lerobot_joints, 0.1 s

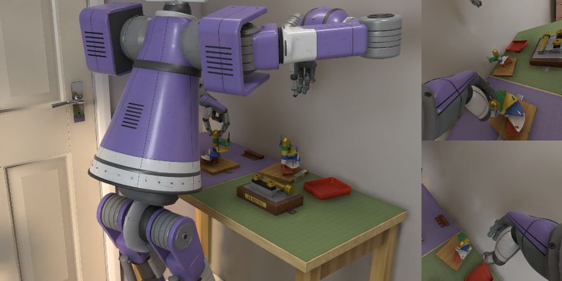R joints 116 61 -97 133 60 -78 76, 430 -171 1106, 0 0 -100, 100 0 0, 35, tips 15 22 124, 24 72 125, 7 72 125, -10 40 66. L joints 111 51 -130 119 47 -25 42, 403 115 929, 0 0 -100, -62 78 0, 16, tips 16 -30 124, 24 -62 125, 6 -61 125, -10 -43 56. Torso joints 506. Base. Camera -916 -731 1420, 79 52 -32, 55 -83 1
{"right_j1.pos": 115.7, "right_j2.pos": 60.5, "right_j3.pos": -97.1, "right_j4.pos": 132.6, "right_j5.pos": 59.7, "right_j6.pos": -77.7, "right_j7.pos": 76.2, "right_grip.pos": 37, "right_thumb_x.pos": 15.4, "right_thumb_y.pos": 21.6, "right_thumb_z.pos": 124.1, "right_index_x.pos": 23.7, "right_index_y.pos": 72.0, "right_index_z.pos": 125.3, "right_middle_x.pos": 6.7, "right_middle_y.pos": 72.0, "right_middle_z.pos": 125.1, "right_ring_x.pos": -9.7, "right_ring_y.pos": 40.3, "right_ring_z.pos": 66.1, "left_j1.pos": 111.4, "left_j2.pos": 51.5, "left_j3.pos": -130.1, "left_j4.pos": 119.4, "left_j5.pos": 46.6, "left_j6.pos": -25.2, "left_j7.pos": 41.7, "left_grip.pos": 17, "left_thumb_x.pos": 16.1, "left_thumb_y.pos": -30.4, "left_thumb_z.pos": 124.1, "left_index_x.pos": 23.8, "left_index_y.pos": -62.0, "left_index_z.pos": 125.4, "left_middle_x.pos": 5.6, "left_middle_y.pos": -61.3, "left_middle_z.pos": 125.5, "left_ring_x.pos": -10.1, "left_ring_y.pos": -43.0, "left_ring_z.pos": 56.1, "t1.pos": 506.3, "forward.pos": 0.0, "left.pos": 0.0, "turn_left.pos": 0.0}

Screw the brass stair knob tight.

{"right_j1.pos": 115.5, "right_j2.pos": 60.5, "right_j3.pos": -97.2, "right_j4.pos": 132.6, "right_j5.pos": 59.6, "right_j6.pos": -77.6, "right_j7.pos": 76.2, "right_grip.pos": 37, "right_thumb_x.pos": 15.3, "right_thumb_y.pos": 22.1, "right_thumb_z.pos": 123.8, "right_index_x.pos": 23.6, "right_index_y.pos": 72.0, "right_index_z.pos": 125.2, "right_middle_x.pos": 6.7, "right_middle_y.pos": 72.7, "right_middle_z.pos": 125.1, "right_ring_x.pos": -9.7, "right_ring_y.pos": 40.3, "right_ring_z.pos": 66.2, "left_j1.pos": 109.0, "left_j2.pos": 52.7, "left_j3.pos": -127.2, "left_j4.pos": 119.6, "left_j5.pos": 47.1, "left_j6.pos": -27.0, "left_j7.pos": 40.5, "left_grip.pos": 3, "left_thumb_x.pos": 16.1, "left_thumb_y.pos": -31.4, "left_thumb_z.pos": 123.6, "left_index_x.pos": 23.8, "left_index_y.pos": -61.5, "left_index_z.pos": 124.9, "left_middle_x.pos": 5.6, "left_middle_y.pos": -60.9, "left_middle_z.pos": 125.0, "left_ring_x.pos": -10.1, "left_ring_y.pos": -42.2, "left_ring_z.pos": 56.6, "t1.pos": 506.8, "forward.pos": -0.1, "left.pos": 0.1, "turn_left.pos": 0.0}
